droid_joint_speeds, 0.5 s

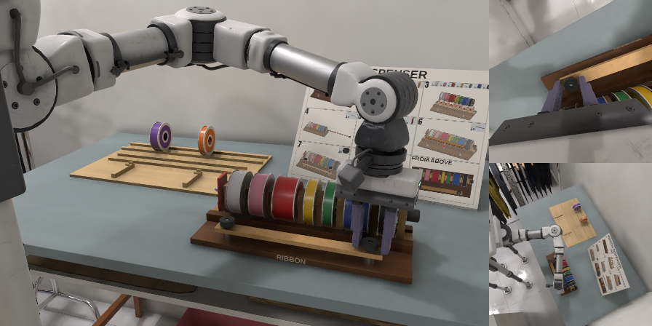R joints 4 98 101 105 85 78 73, 522 -406 54, 0 0 -100, 2 100 0, 33. Torso joints 611. Base. Camera -62 -500 383, 83 45 -33, 47 -88 -2

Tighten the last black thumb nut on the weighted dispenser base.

[0.01, 0.06, 0.05, 0.00, -0.05, -0.06, -1.98, 0.70, 0.000, 0.000, 0.000, 0.000]
